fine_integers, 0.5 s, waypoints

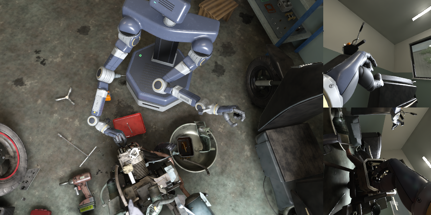R 642 -99 289, 69 57 -44, -32 79 53, 15, tips 14 32 124, 24 62 125, 6 62 125, -10 40 66, -22 39 59. L 453 483 677, 66 75 4, 41 -31 -86, 12, tips 18 -28 106, 17 -66 108, 6 -43 74, -10 -40 66, -22 -39 60. Base. Camera 881 62 1641, -38 1 -92, -24 97 11
64152,-9940,28864,-637,21234,8155,1472,1440,3226,12425,2406,6205,12513,610,6191,12505,-1017,4010,6575,-2175,3895,5947,45305,48342,67714,-16149,1483,-9892,1225,1785,-2751,10613,1745,-6649,10762,638,-4303,7360,-997,-4016,6584,-2151,-3893,5956,0,0,0

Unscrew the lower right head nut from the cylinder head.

64077,-9772,28923,11749,20709,14010,1435,1393,3233,12449,2409,6210,12512,609,6147,12525,-1022,4009,6578,-2142,3867,5914,45326,48350,67691,-16150,1481,-9893,1282,1778,-2747,10605,1740,-6655,10762,639,-4394,7304,-1002,-4007,6584,-2157,-3902,5999,9,3,0
